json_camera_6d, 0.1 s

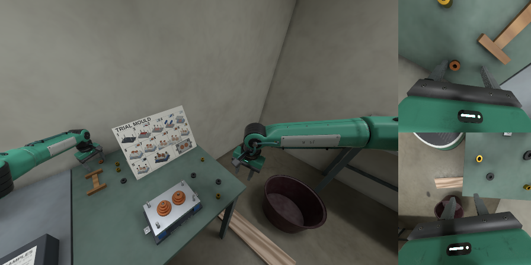R 190 179 571, 1 80 60, -79 -36 49, 44. L -616 188 798, -1 81 58, -40 53 -74, 82. Base. Camera 638, 0 -81 -59
{"right": {"position": [0.190, 0.179, 0.571], "rotation": [-0.608, 0.476, -0.635, -0.794, -0.358, 0.492], "gripper": 0.044}, "left": {"position": [-0.616, 0.188, 0.798], "rotation": [0.915, 0.243, -0.322, -0.403, 0.532, -0.745], "gripper": 0.082}, "base": [0.000, 0.000, 0.000]}

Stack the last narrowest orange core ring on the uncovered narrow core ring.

{"right": {"position": [0.190, 0.179, 0.572], "rotation": [-0.609, 0.476, -0.635, -0.793, -0.359, 0.492], "gripper": 0.044}, "left": {"position": [-0.616, 0.187, 0.798], "rotation": [0.915, 0.245, -0.321, -0.403, 0.537, -0.741], "gripper": 0.042}, "base": [0.000, 0.000, 0.000]}
